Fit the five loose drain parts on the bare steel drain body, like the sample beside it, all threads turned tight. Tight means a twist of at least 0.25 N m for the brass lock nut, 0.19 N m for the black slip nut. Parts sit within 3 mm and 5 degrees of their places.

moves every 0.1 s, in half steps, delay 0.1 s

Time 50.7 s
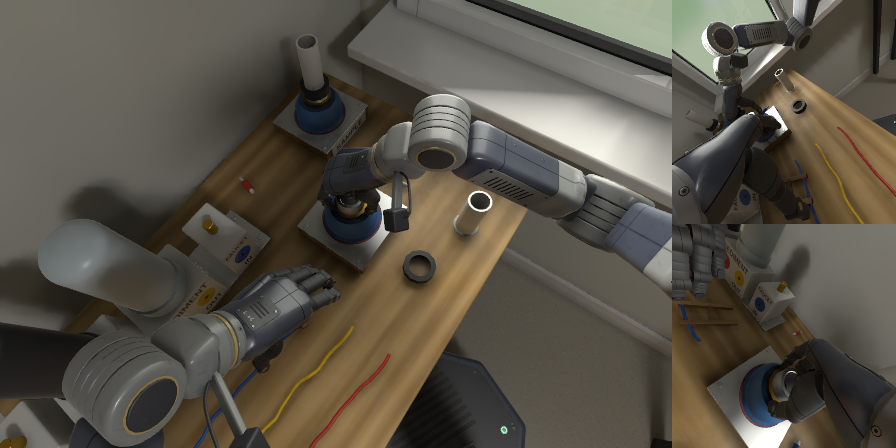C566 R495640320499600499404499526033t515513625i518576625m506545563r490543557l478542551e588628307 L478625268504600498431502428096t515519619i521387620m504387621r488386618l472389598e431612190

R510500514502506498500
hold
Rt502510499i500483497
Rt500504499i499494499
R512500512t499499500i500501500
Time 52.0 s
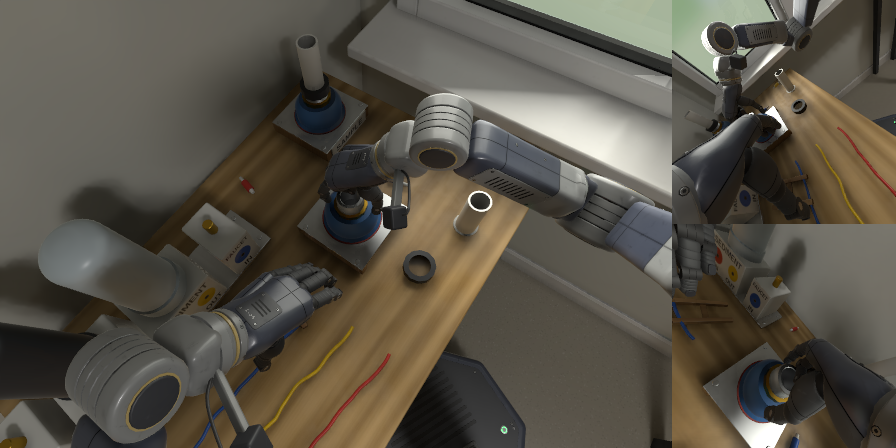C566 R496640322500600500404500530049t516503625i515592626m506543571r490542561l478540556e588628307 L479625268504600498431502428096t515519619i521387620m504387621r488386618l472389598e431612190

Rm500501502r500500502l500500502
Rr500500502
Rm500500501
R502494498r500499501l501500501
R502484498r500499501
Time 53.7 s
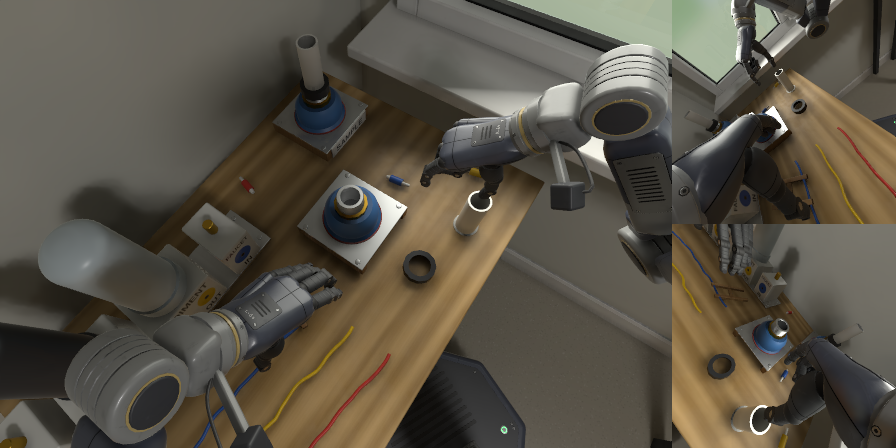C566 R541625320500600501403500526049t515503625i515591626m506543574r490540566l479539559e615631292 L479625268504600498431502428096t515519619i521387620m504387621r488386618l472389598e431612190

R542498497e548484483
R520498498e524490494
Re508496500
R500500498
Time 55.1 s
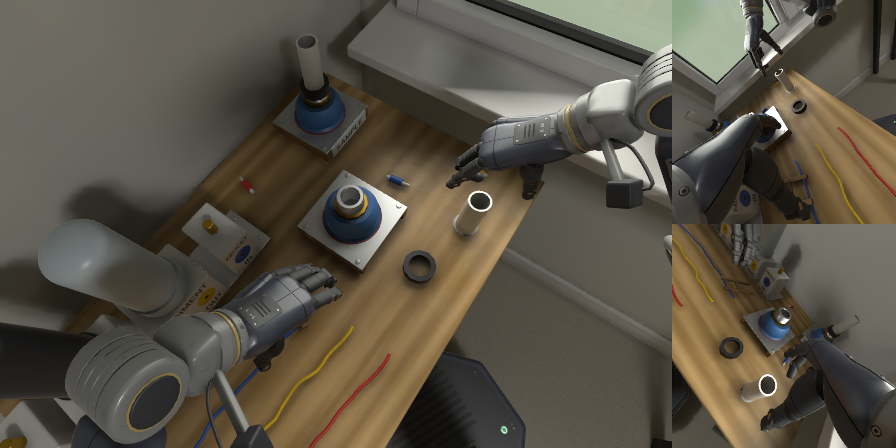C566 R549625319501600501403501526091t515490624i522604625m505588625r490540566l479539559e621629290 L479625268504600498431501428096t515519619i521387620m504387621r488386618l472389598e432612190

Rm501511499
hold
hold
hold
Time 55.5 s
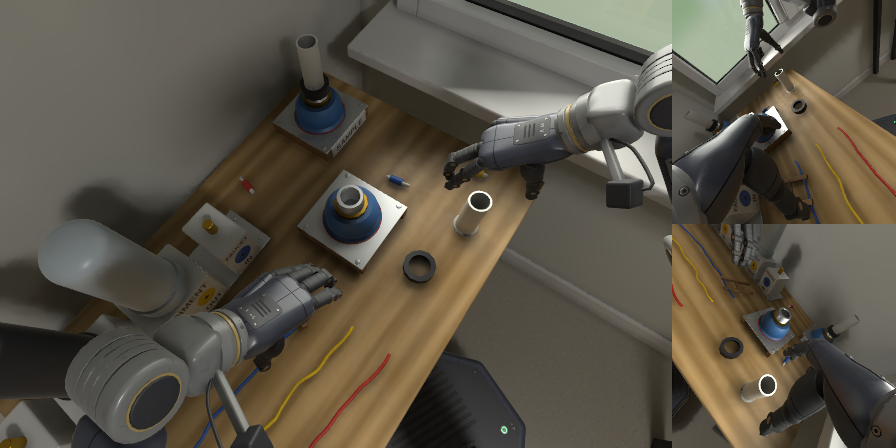C566 R549625319501600501403501526096t515488623i523605625m507607625r490540566l479539559e621629290 L479625268504600498431501428096t515519619i521387620m504387621r488386618l472389598e432612190

hold
Rt500503501i500499501m500498501
R500506498t500514502i500490501m500490501
R498516496t500516501i500488501m500488500
R498532496500500502500t500513500i500488500m500489499
R498544496t500510500i500489500m500489500
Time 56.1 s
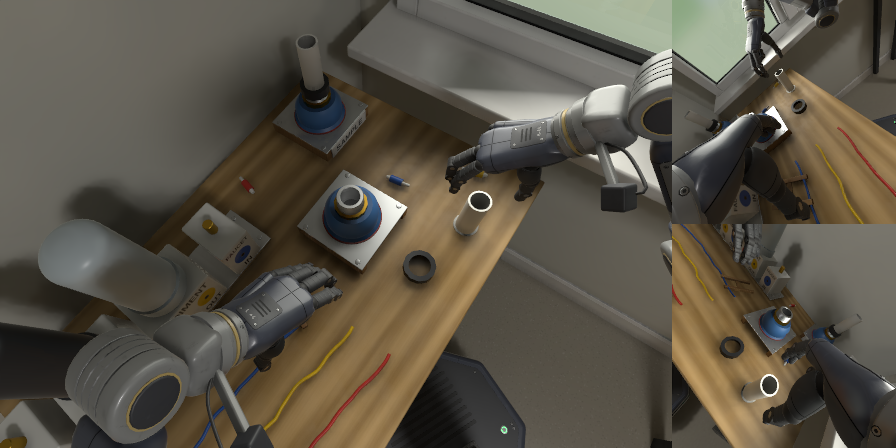C566 R549629319500600501403500526075t515503624i523592626m507595625r490540566l479539559e620632286 L479625268504600498431501428096t515519619i521387620m504387621r488386618l472389598e432612190

R500548496i500489500m500488500
R500546496t500511500i500489500m500488500
R500536498t500512500i500489500m500488500
R500522498i500489500m500488500
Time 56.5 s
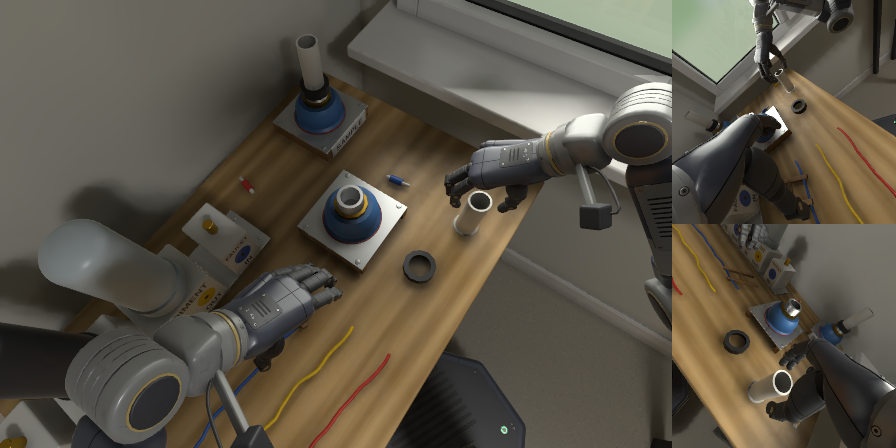C566 R548639319500600501403500526050t515515625i523579626m507580625r490540566l479539559e615638275 L479625268504600498431501428096t515519619i521387620m504387621r488386618l472389598e432612190

Rt500509500i500488500m500488500
R502502498t500509500m500488500
Rt500510500i500494500m500495500
Rt500501499i500498499m500500499
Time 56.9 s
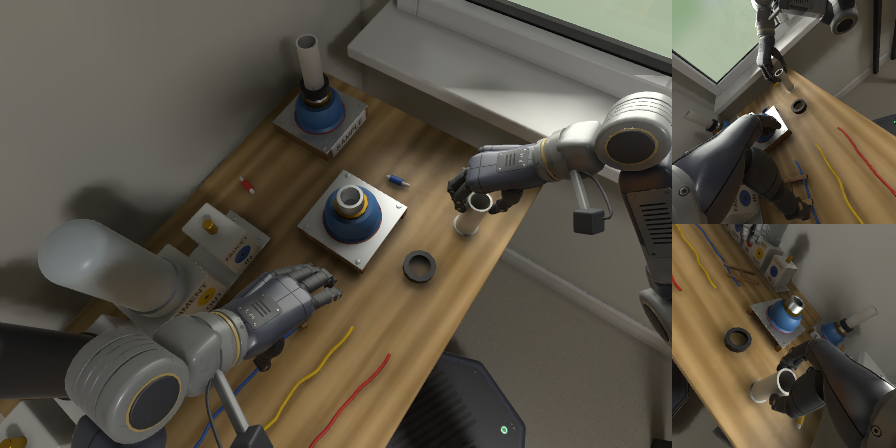C566 R548640319500600501403500526032t515521625i523569626m507569626r490540566l479539559e615639273 L479625268504600498431501428096t515519619i521387620m504387621r488386618l472389598e432612190

Rt500505498i500496499m500498498r500500499l500500499
Rt501510497i499494498m499495498r500500497l500500497
R502498500t501512498
R502488500t501512498i499493499m500494499r500500497
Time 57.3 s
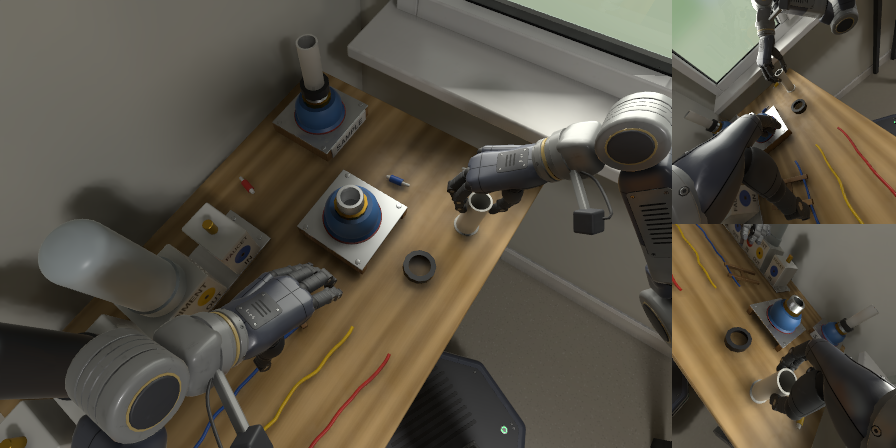C566 R548640319500600501403500526031t515522624i523568625m506569625r490540563l479540557e615639273 L479625268504600498431501428096t515519619i521387620m504387621r488386618l472389598e432612190

R498474498r500500497l501501498
R484454498l501501498e519470566
R468438500r500500497l500501498e515454594
R446434501498498500500
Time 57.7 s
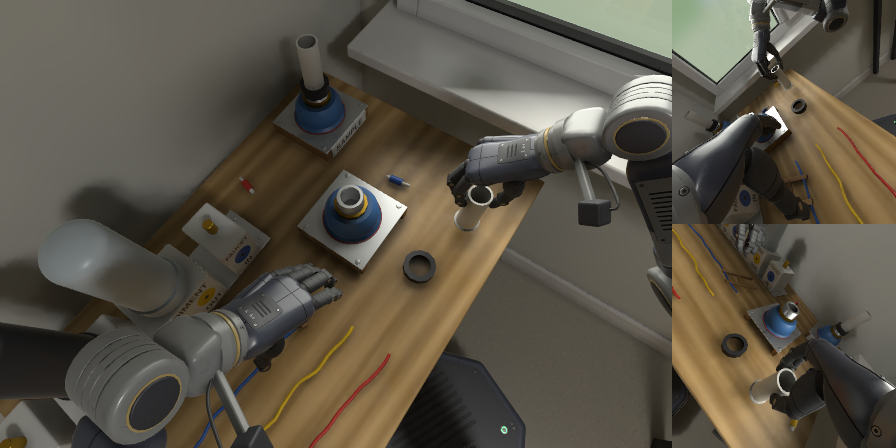C566 R545631319500600501403500526031t515522624i524568626m507569625r490540560l479541555e618633287 L479625268504600498431501428096t515519619i521387620m504387621r488386618l472389598e431612190

R426438501r500501497l500500498
R418440501
R418438499l500501498
R418440499502498502500r499501498l500501498
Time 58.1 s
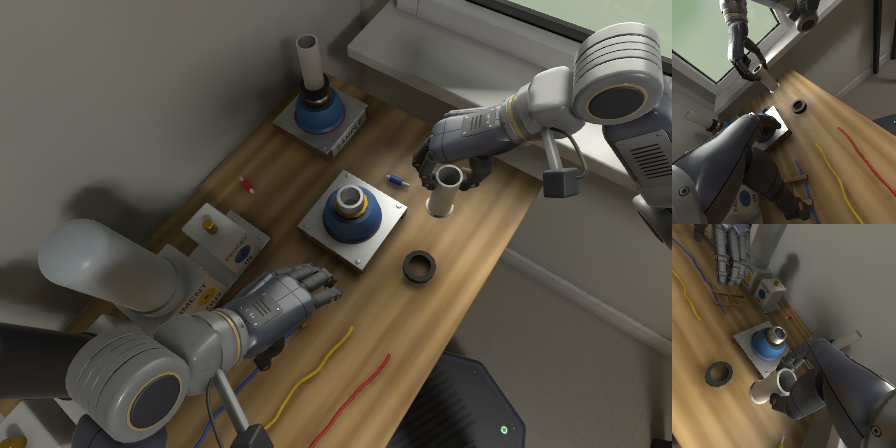C566 R528617320501600500403501525031t515522624i524568626m507569625r491541558l479541553e609619310 L479625268504600498431501428096t515519619i521387620m504387621r488386618l472389598e431612190

R416444499
R412454501
R408468501r500502499e427448541
R414482501500498502500
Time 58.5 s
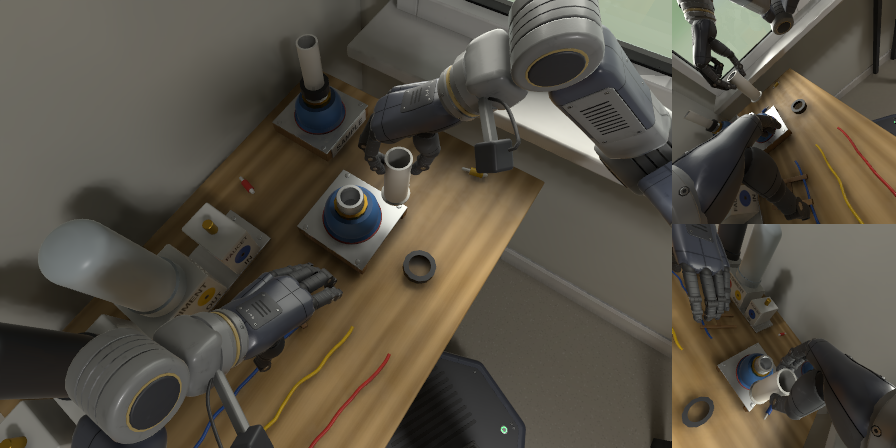C566 R508608321500600500403500524031t515522624i524568626m507569625r490542556l478542551e592606323 L479625268504600498431501428096t515519619i521387620m504387621r488386618l472389598e431612190

R424494501
R450506501
R476512500
R494508500
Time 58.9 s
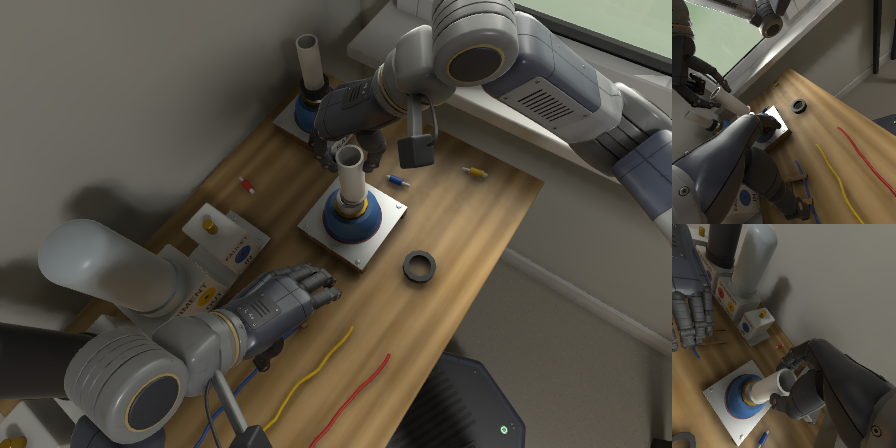C566 R496608321500600500403500523031t515522624i524568626m507569625r490543556l478542551e583603325 L478625268504600498431501428096t515519619i521387620m504387621r488386618l472389598e432612190

hold
hold
hold
R500504502
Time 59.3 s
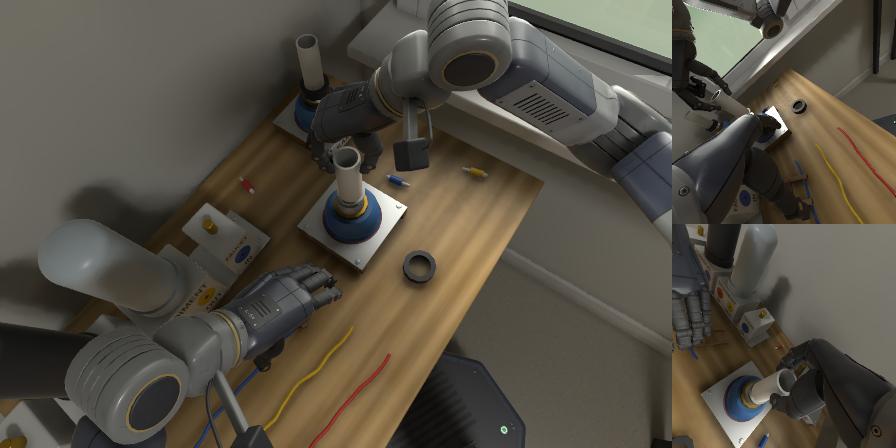C566 R496609321500600500403500523031t515522624i524568626m507569625r490543556l478542551e583604325 L479625268504600498431501428096t515519619i521387620m504387621r488386618l472389598e432612190

R498508504
R500512504
R502514500
R502516498
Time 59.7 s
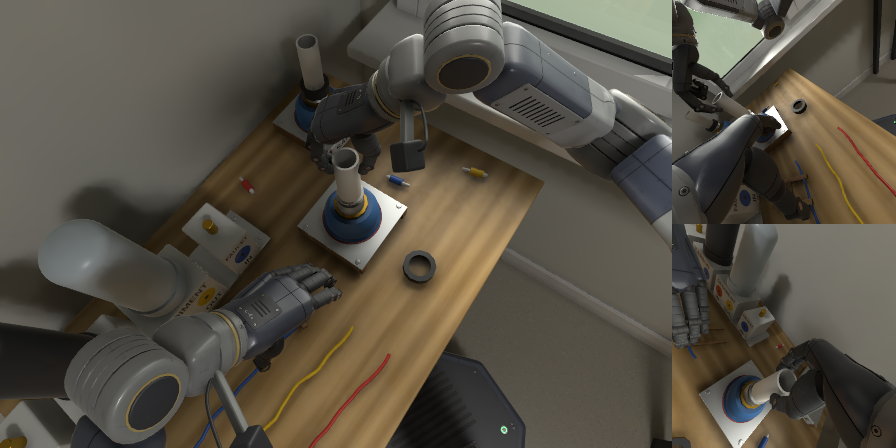C566 R495611322500600500403500523031t515522624i524568626m507569625r490543556l478542551e584605324 L479625268504600498431501428096t515519619i521387620m504387621r488386618l472389598e432612190

R502516498
R502510498
hold
hold
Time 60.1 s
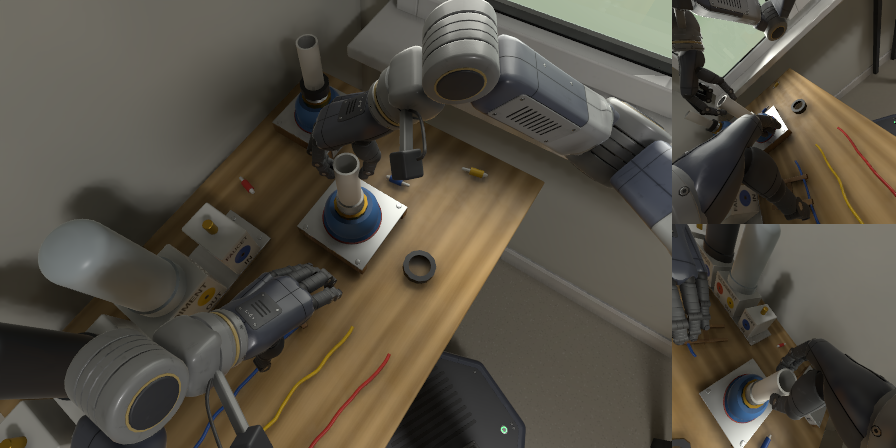C566 R495614322499600500403499523032t515521624i524568626m507569625r490543556l478542551e584607323 L479625268504600498431501428096t515519619i521387620m504387621r488386618l472389598e432612190

Rt501506499i500497499m500497499
Rt501500500i500499500m500499500
Rt500499500i500502500m500502500
Rt500498500i500503500m500503500
R502498498t500497500i500504500m500504500
Rt500492500i500510500m500508500r500499502l500499501
Rt500491500i500512500m500511500r500496504l501497503
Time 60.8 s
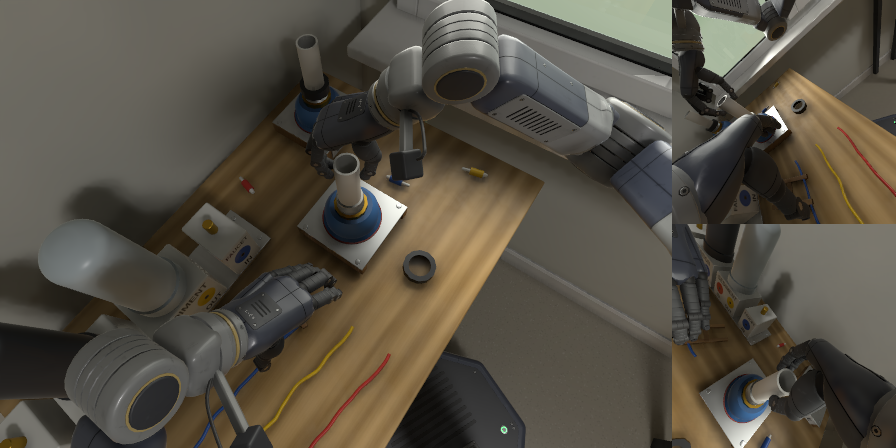C566 R495614322500600500403500523041t515517625i524573626m507574626r490543556l478541551e584607323 L479625268504600498431501428096t515519619i521387620m504387621r488386618l472389598e432612190

Rt500494500r500499505l501498505
Rr500499503
Rr500501505l500500502
Rl500500502
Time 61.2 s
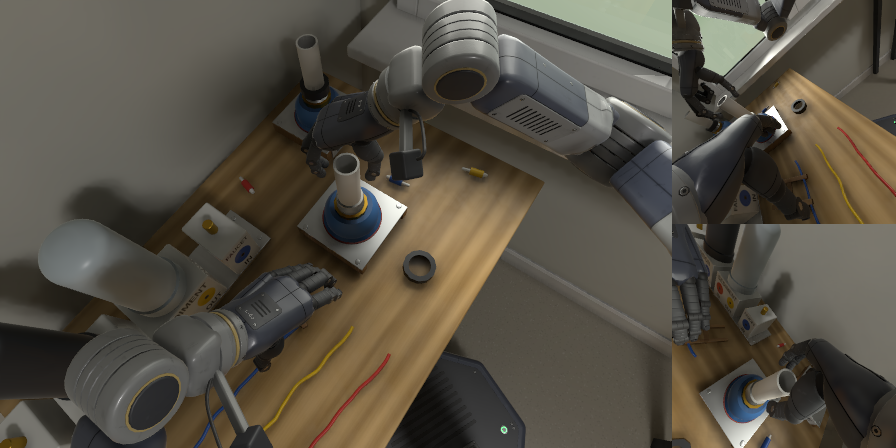C566 R495614322500600500403500523056t515511625i524582626m507582626r490541561l479539556e584607323 L479625268504600498431501428096t515519619i521387620m504387621r488386618l472389598e432612190

hold
Rr500500502l500500502
R502498500l500500502
Rr500499501
Rr500499501
R502492498
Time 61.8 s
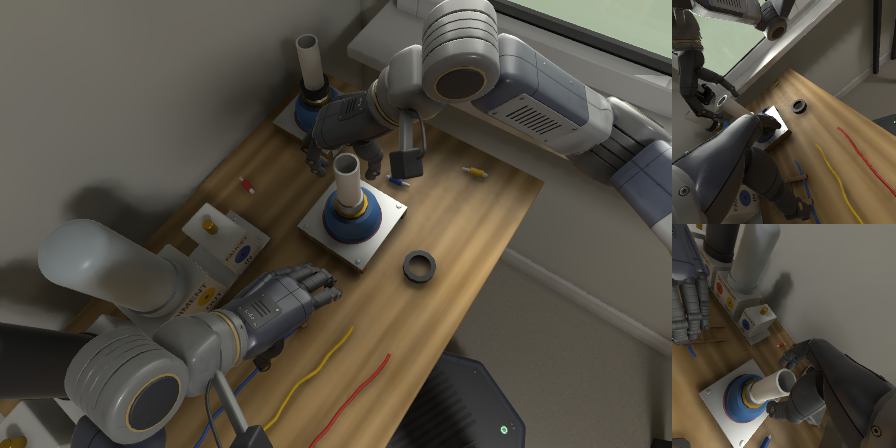C566 R495613322500600500403500523057t515511625i524582626m507583626r490541565l478539559e584607323 L479625268504600498431501428096t515519619i521387620m504387621r488386618l472389598e432612190

R502480498
R506464496
R512448490
R518448486494504502500e500470514
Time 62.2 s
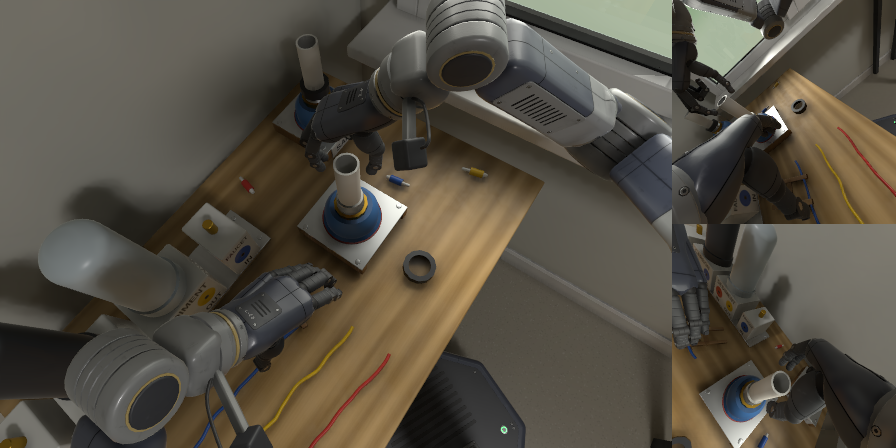C566 R496606321500600500403499523057t515511625i524582626m507583626r490540566l478539559e583603325 L479625268504600498431501428096t515519619i521387620m504387621r488386618l472389598e432612190

R526464484486512506500e514494504
R538482479478518510500e526522492
R546494471476520512500
R548498471476522512500
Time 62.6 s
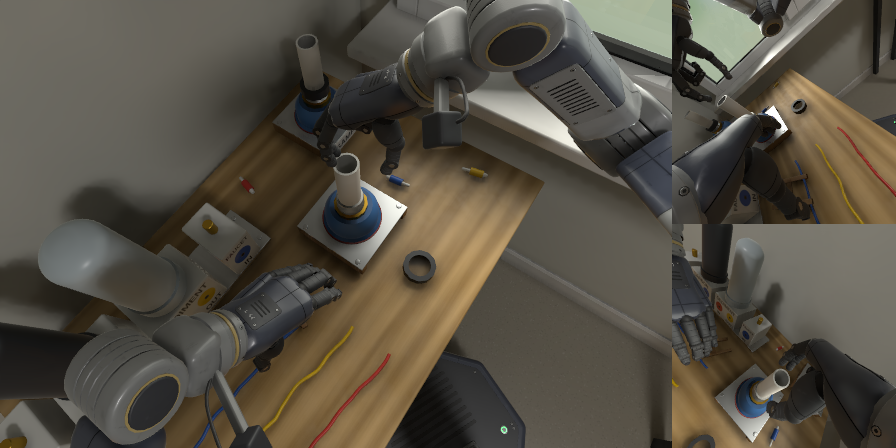C566 R503601316492599487406497535057t515511625i524582626m507583626r490540566l478539559e588605324 L479625268504600498431502428096t515519619i521387620m504387621r488386618l472389598e431612190

R546498471476520510500
R538500475482514508500
R524500484488510506500
R518506488490508504500
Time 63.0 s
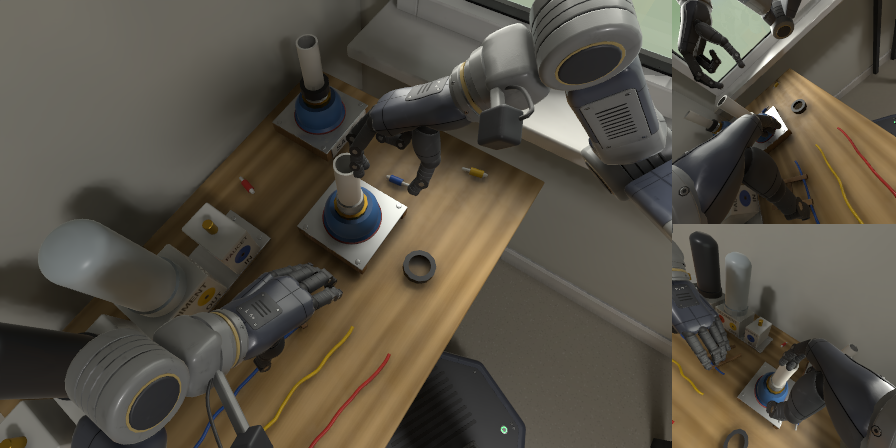C566 R510601311483596476411495545057t515511625i524582626m507583626r490540566l478539559e592612320 L479625268504600498431501428096t515519619i521387620m504387621r488386618l472389598e431612190

R522520486490508504500
R526538484488508504500
R526556484488510506500
R528572482488512506500
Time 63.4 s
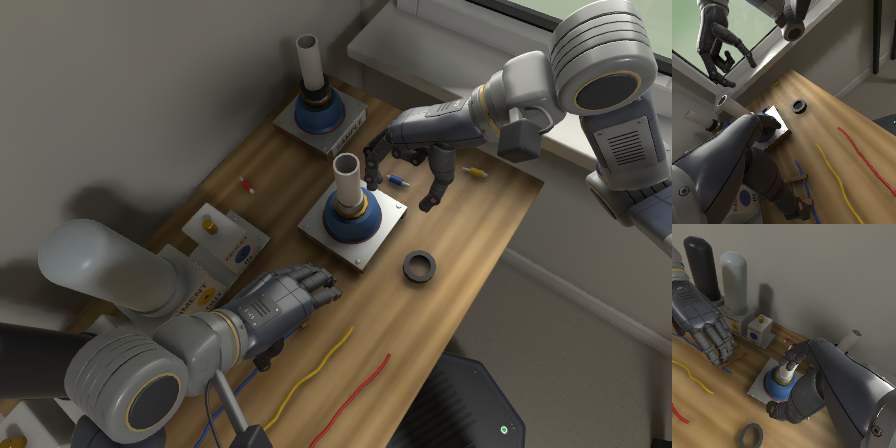C566 R515609308476592469415496553057t515511625i524582626m507583626r490540566l478539559e598624310 L479625268504600498431501428096t515519619i521387620m504387621r488386618l472389598e431612190

R530586480486512506500e534586381
R530590480486512506500
R530586482486512506500
R528582482488510506500
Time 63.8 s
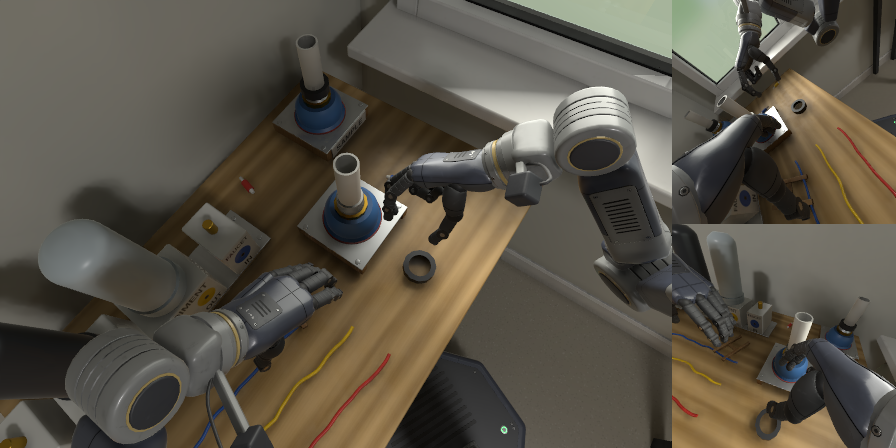C566 R521628303468587462421498561057t515511625i524583626m507583626r490540566l478539559e601642279 L479625268504600498431501428096t515519619i521387620m504387621r488386618l472389598e431612190

R524572482490508504500
R520560484490508504500
R516550488492508504500
R512538490494504502500
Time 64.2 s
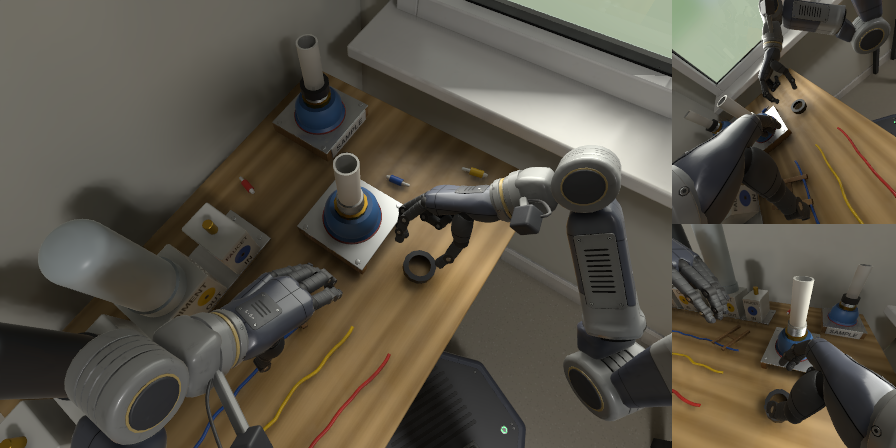C566 R524641300461582458425499566057t515511625i524583626m507583626r490540566l478539559e581647247 L479625268504600498431501428096t515519619i521387620m504387621r488386618l472389598e431612190

R508524492496502500500e455490463
R506510496
hold
hold
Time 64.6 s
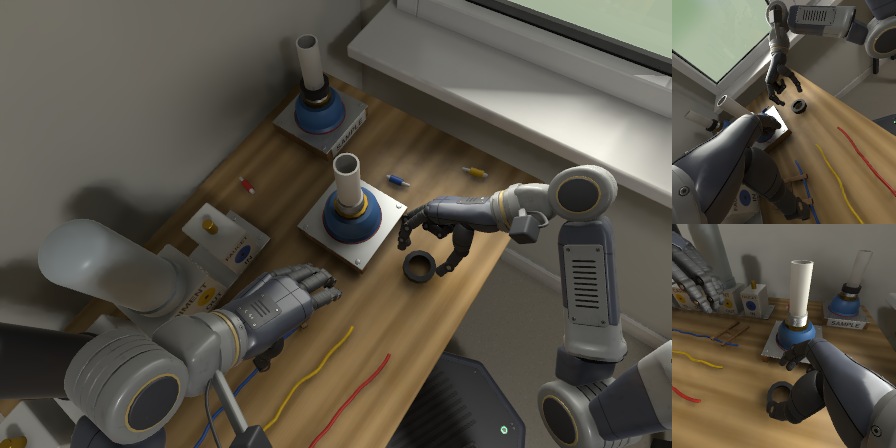C566 R525645299461581457426500567057t515511625i524583626m507583626r490540566l478539559e575645241 L479625268504600498431501428096t515519619i521387620m504387621r488386618l472389598e431612190

hold
Ri500501500m500499500
Rt500495501i498507501m499488496
Rt500487500i495515500m498470480
Rt500481499i494519498m499465461
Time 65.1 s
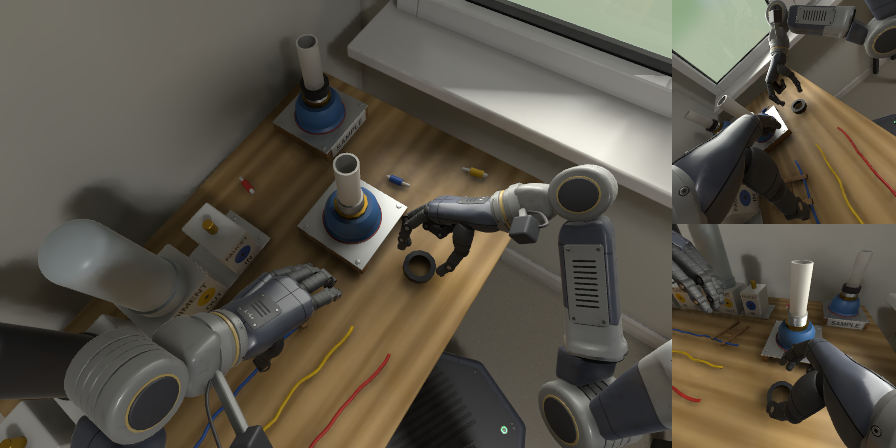C566 R525645299461581457426500567058t515508625i523587627m506575623r490540566l478539559e575645242 L479625268504600498431502428096t515519619i521387620m504387621r488386618l472389598e431612190

Rt500482498i494515497m501476457
Ri496509498m501490471
hold
Rm500500495
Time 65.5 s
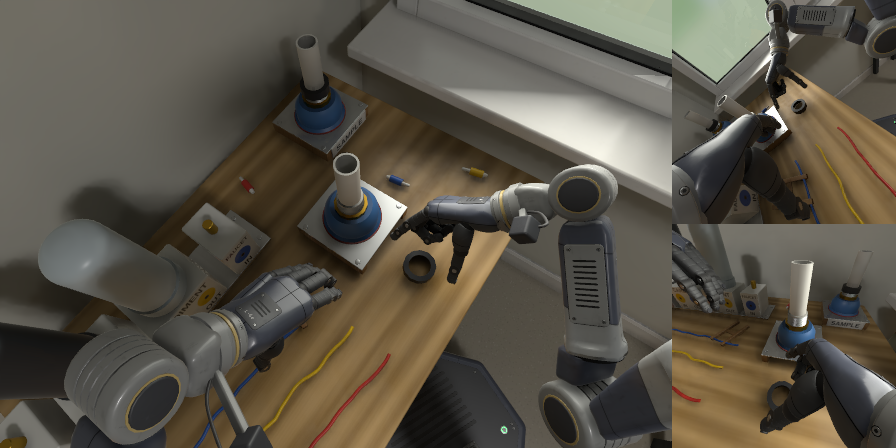C566 R525645299461581457426500567071t515488623i516606624m506544577r490540566l478539559e575645242 L479625268504600498431502428096t515519619i521387620m504387621r488386618l472389598e431612190

Rm500500498
R502504500t500512501i499493501
R504510500t500515501i500488501
R504522500t500513501i500488501
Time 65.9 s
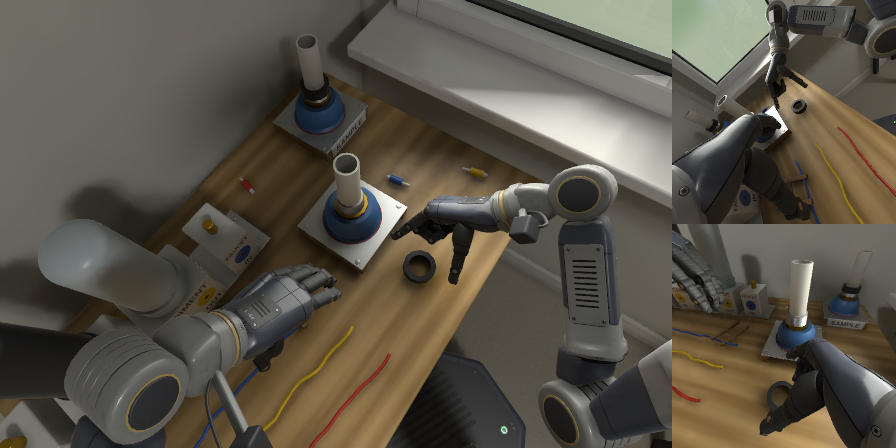C566 R525645299461581457426500567062t515494624i515599626m506543574r490540566l478539559e574645241 L479625268504600498431502428096t515519619i521387620m504387621r488386618l472389598e431612190

R504538500t500502501i500499500m500500499
R504548498t500502500i500502499m501500500
R502550498t500502500i500501500
R502542498t500508500i500494500m500500499r500500499l501500499
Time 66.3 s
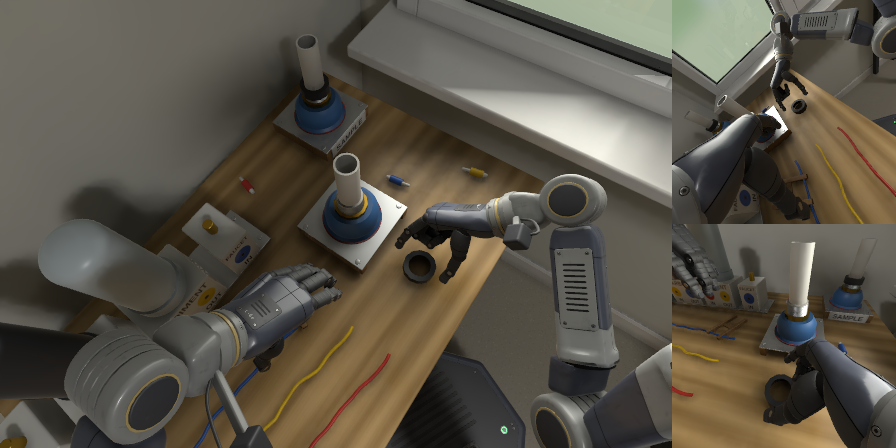C566 R526654299461581457426500567051t515502625i515594626m506543574r490540566l478539559e569643235 L479625268504600498431502428096t515519619i521387620m504387621r488386618l472389598e431612190

R502530498t500503500i500496500m499500500r499500500l501500501
R504516500t500510499i500491499
Rt500509499i500492499r500500501l500500501
Rt500510500i500490500
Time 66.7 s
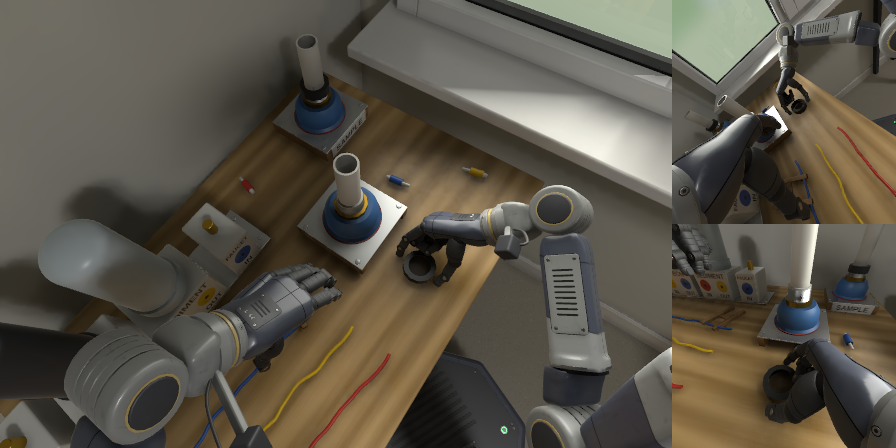C566 R526660299461581457426500567040t516510624i515586626m506543574r490540566l479539560e568642233 L479625268504600498431502428096t515519619i521387620m504387621r488386618l472389598e431612190

Rt499500500i500498500
Rt499504500i500495500m501500499r500500499l500500499
R502494500t500509499i501491499m501500497r500500497l501500497
R502484500t500511499i500489499
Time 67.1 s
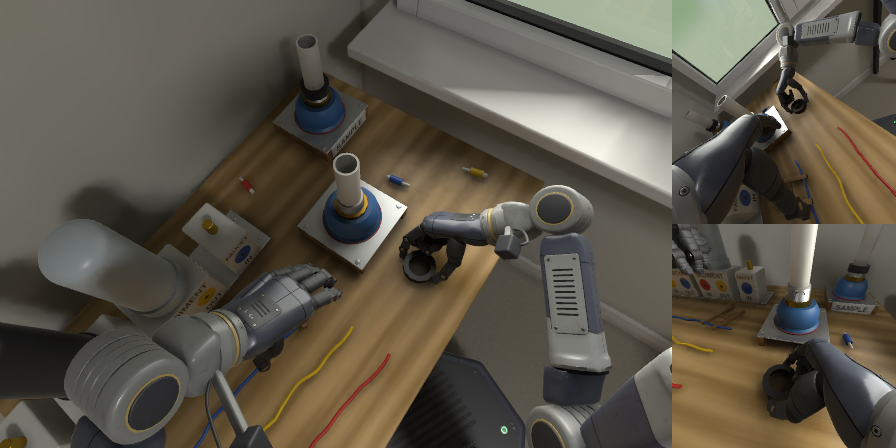C566 R526659299461581457426500567034t515513624i515582625m506543573r490540565l479539559e568642233 L479625268504600498431502428096t515519619i521387620m504387621r488386618l472389598e431612190

R498464502t501512499i501488499m500500497r500500497l501501497e510508520
R494440508t501512499m500500497r500500497l501500497e531518542
R492430516i501488499m500500497r500500497
R490436520m500500497r500500497l500500498
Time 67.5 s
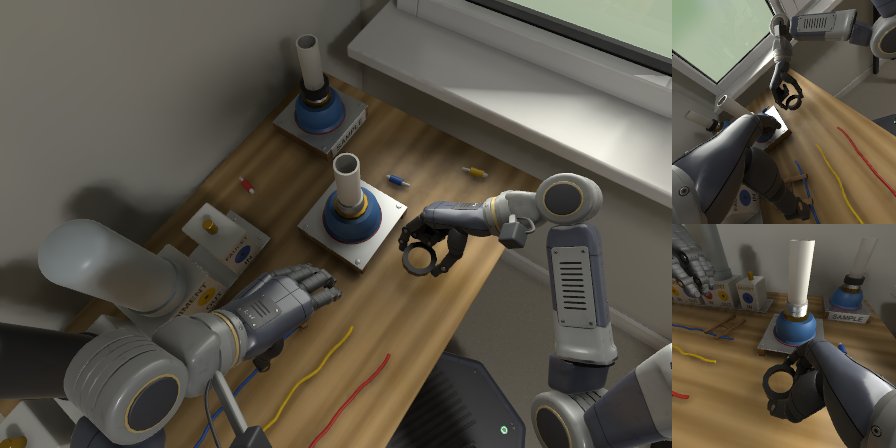C566 R524648302461582457426500567033t515514624i515581625m507543569r490540561l479539555e576645242 L478625268504600498431502428096t515519619i521387620m504387621r488386618l472389598e431612190

R490444520
R490442522m500500497r500501497l500500498e616496622
R484428526e594476643
R478414532m500500497r500501498l500501498e562458653
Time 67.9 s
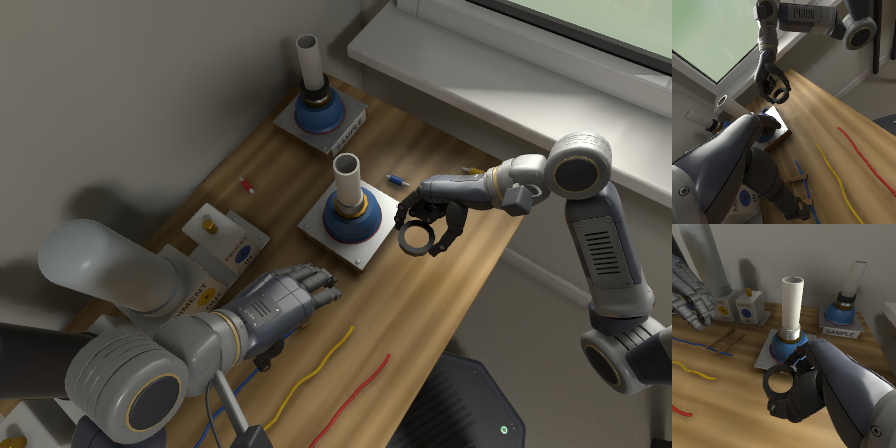C566 R522634307462582457425500567033t515514624i515581625m507543566r490541558l479539553e600645269 L479625268504600498431502428096t515519619i521387620m504387621r488386618l472389598e431612190

R475410536
R477408538m500501498r499501499
R477408536
R477412538m500501499r499501499l500501499
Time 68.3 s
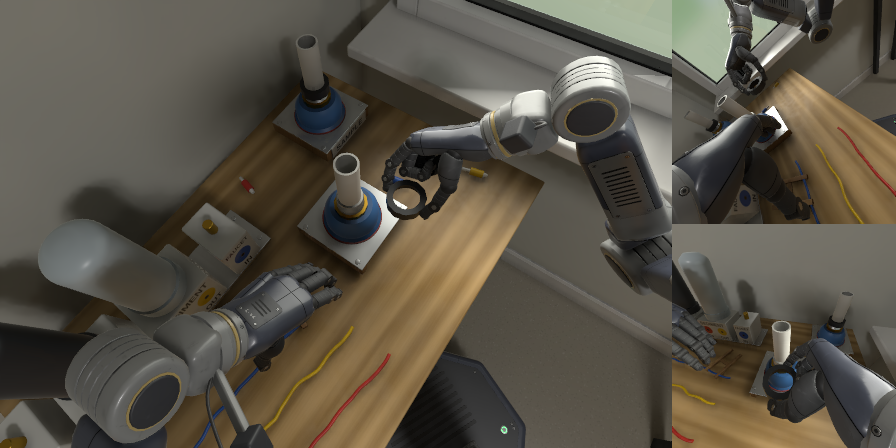C566 R517617314462582457425500567034t515514624i515581625m507544563r490541557l479541552e605635293 L479625268504600498431501428096t515519619i521387620m504387621r488386618l472389598e431612190

R471422546
R465438555
R461466561e477452548
R463492557
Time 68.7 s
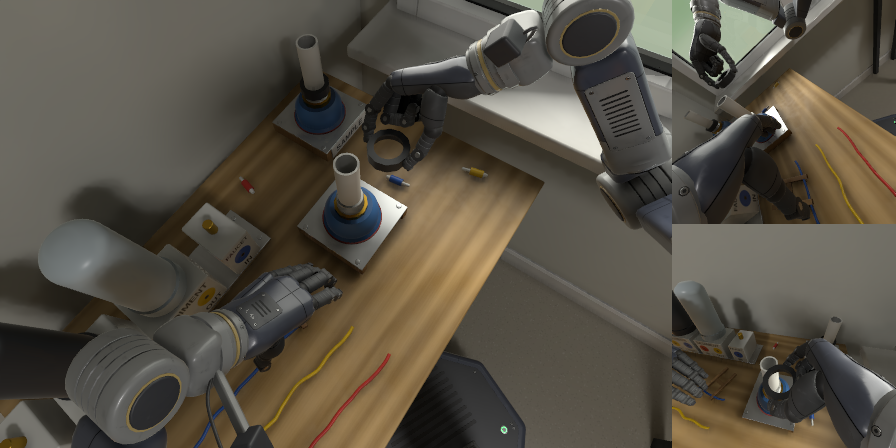C566 R508601327461581456425500567034t515514624i515581625m507545563r490542556l478541551e599617315 L479625268504600498431501428096t515519619i521387620m504387621r488386618l472389598e431612190

R477508534
R492514514
R500510504
hold
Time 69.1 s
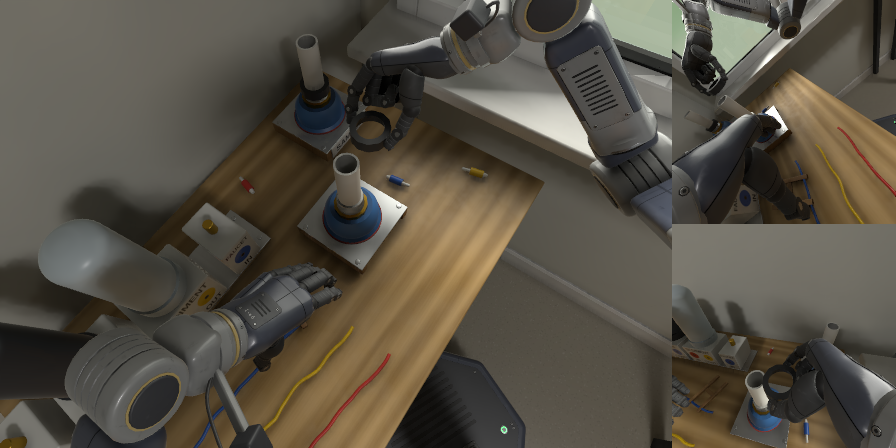C566 R505604332461581456426500567034t515514624i515581625m507545563r490542556l478541551e597617316 L479625268504600498431501428096t515519619i521387620m504387621r488386618l472389598e431612190

hold
R494500490
R484500478
R473502466
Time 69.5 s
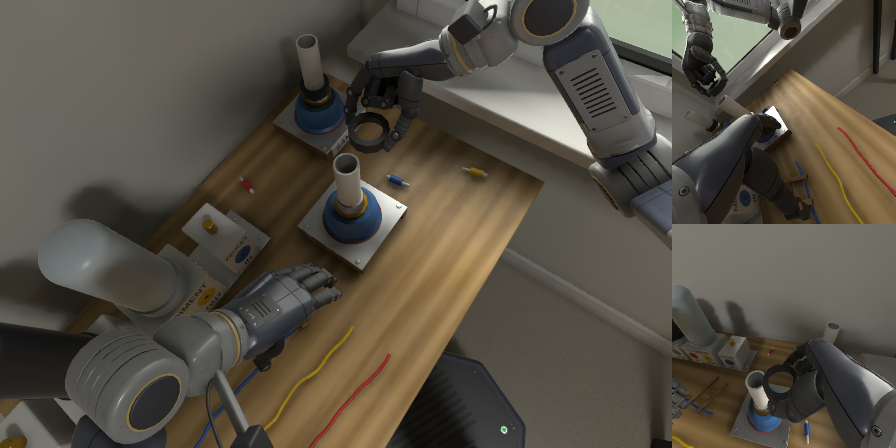C566 R503604330461581457426500567034t515514624i515581625m507545563r490542556l478541551e596617316 L479625268504600498431501428096t515519619i521387620m504387621r488386618l472389598e431612190

R467502458
R469502462
R480502474
R492506486
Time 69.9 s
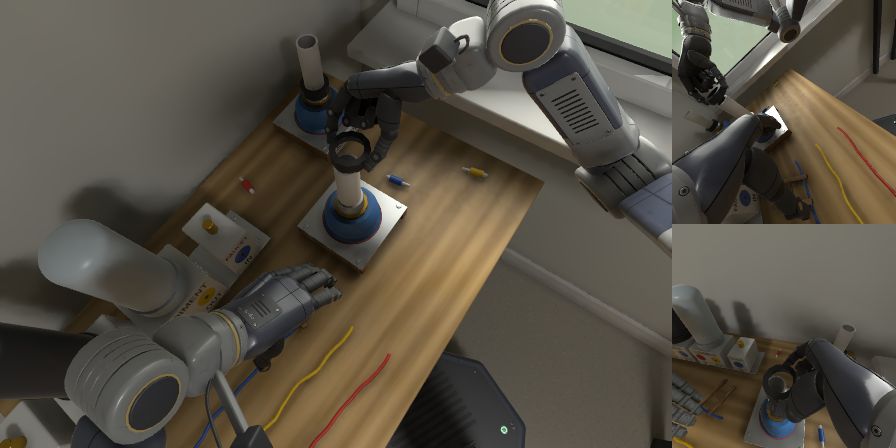C566 R497604323461581457426500567034t515514624i515581625m507545563r490542556l478541551e592618316 L479625268504600498431501428096t515519619i521387620m504387621r488386618l472389598e431612190

R500512496
R502522500
R502528500e510514486
R502524498e510512488
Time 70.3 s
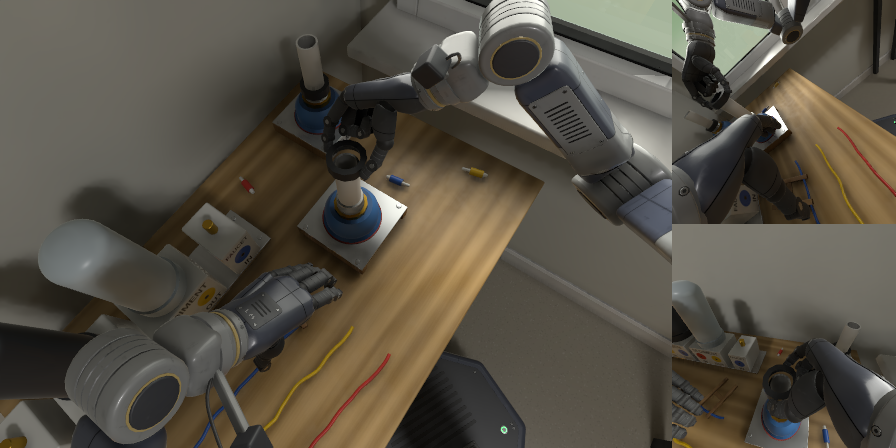C566 R496609323461581457426500567034t515514624i515581625m507545563r490542556l478541551e593620314 L479625268504600498431501428096t515519619i521387620m504387621r488386618l472389598e431612190

R502516498
R502508498
hold
R502502500
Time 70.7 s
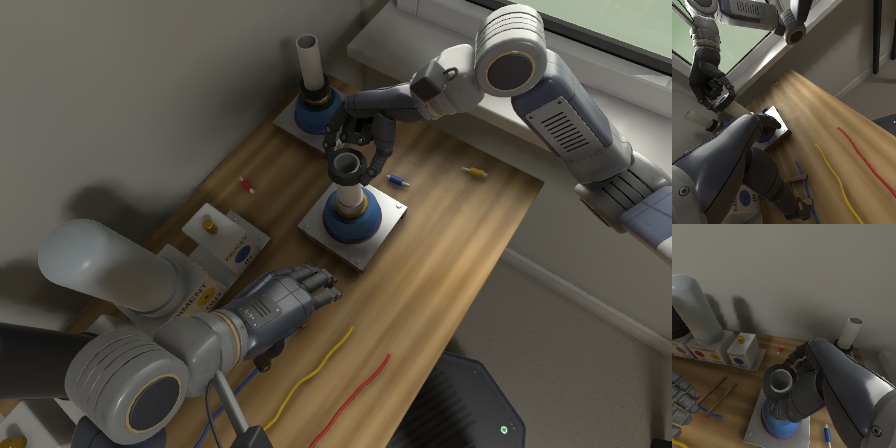C566 R496611323461581457426500567034t516514625i515581625m507545563r490542556l478541551e593622313 L479625268504600498431502428096t515519619i521387620m504387621r488386618l472389598e432612190

hold
R502504500
R502514500
R502528500
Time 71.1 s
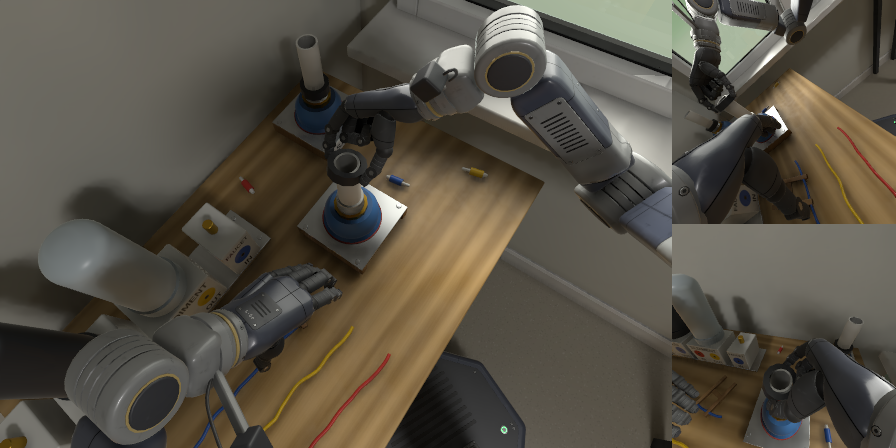C566 R496612323461581457426500567034t517514625i515581625m507545563r490542556l478541551e594622312 L479625268504600498431502428096t515519619i521387620m504387621r488386618l472389598e432612190

R502550500
R502568500
R500570498t499512498i501490499r500501499
R502564496t499506499i500495499m500501499l500501499
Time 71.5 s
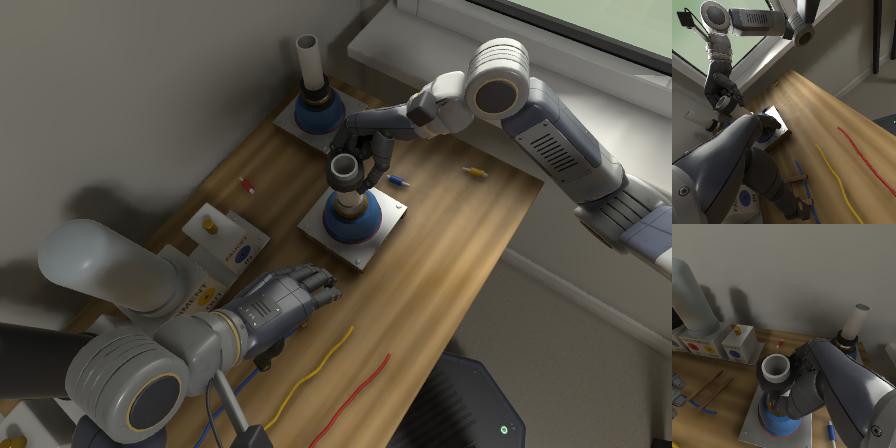C566 R496624323461581457426500567020t516523624i516571625m507545563r490542556l478541551e595629304 L479625268504600498431501428096t515519619i521387620m504387621r488386618l472389598e431612190

R502552496t499499501i500502501m500500501r500501500l500500501e510522470
R500538496t499498501i499503501m500499504r500499504l501499503
R500522498m500498507r500498506l501498505
Rt500501500i500499500m500499507r500498506l501498505
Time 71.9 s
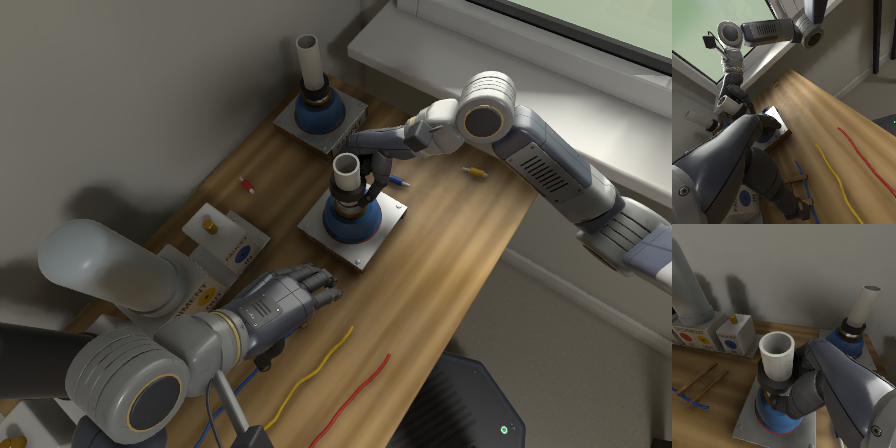C566 R497632323461581457426500567023t516521625i515574625m507544566r490542559l478541553e597633299 L479625268504600498431501428096t515519619i521387620m504387621r488386618l472389598e431612190

Rt499501500m500500506r500499504l501499504
Rt498501500r500500503
Ri500499500r500500501l500500501
Rt499500500m500500499r500500499l500500499
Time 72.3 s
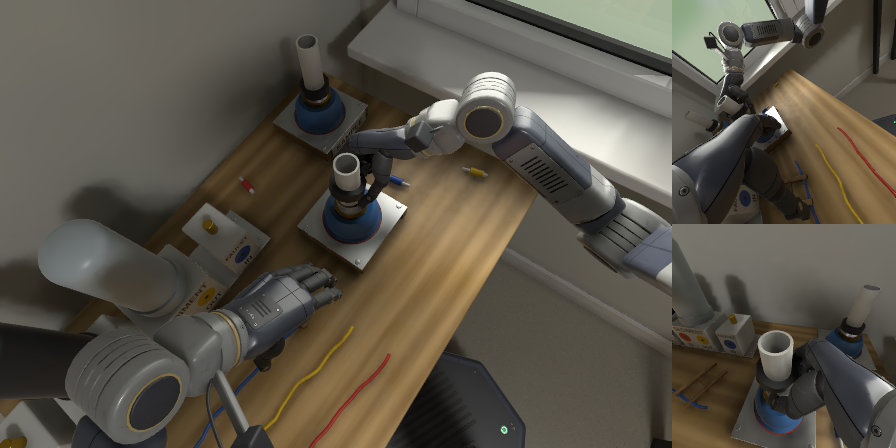C566 R497632324461581457426500567023t517521625i516574625m506544571r490541564l479540557e597633299 L479625268504600498431501428096t515519619i521387620m504387621r488386618l472389598e431612190

Rt500499500i500501500m500500498
Rt500498500i500503500
R500504496t500496500i500504500
Rt499496500i500504500
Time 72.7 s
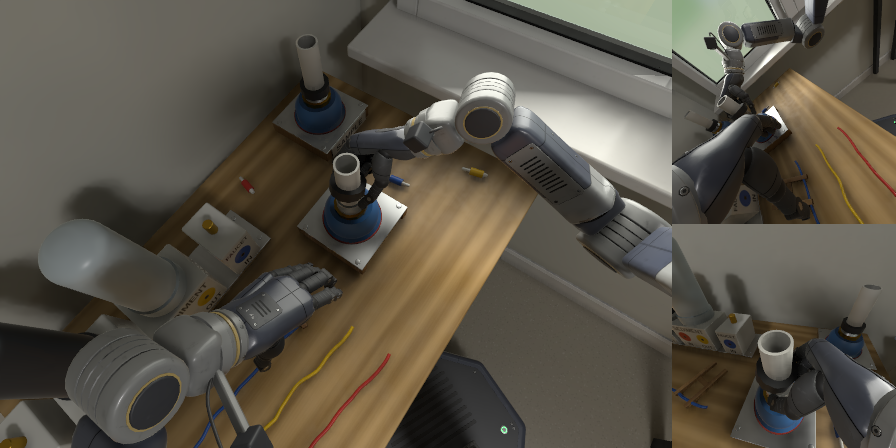C566 R497633323461581457426500567027t517518625i516577625m506544569r490541562l478539556e597633299 L479625268504600498431501428096t515519619i521387620m504387621r488386618l472389598e431612190

Rt499487500i500511500m500500502r500500502l500500501
Rt498485500i499512500m500500503l500500502
Rt498489500m500500504r500500502
Rm500500504r500500502l501500502
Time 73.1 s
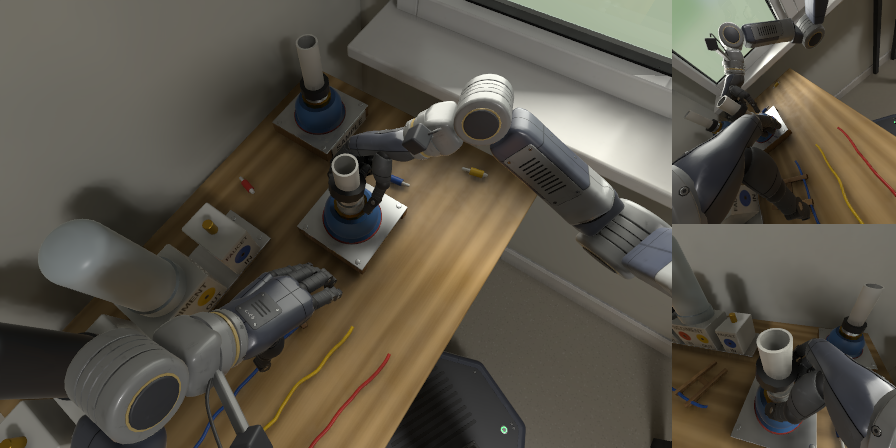C566 R496633323461581457426500567047t516504625i515589626m506544572r490541564l478539558e596633299 L479625268504600498431501428096t515519619i521387620m504387621r488386618l472389598e431612190

Rm500500504
R506498500m499500504
R514498502
R532498504m499500500
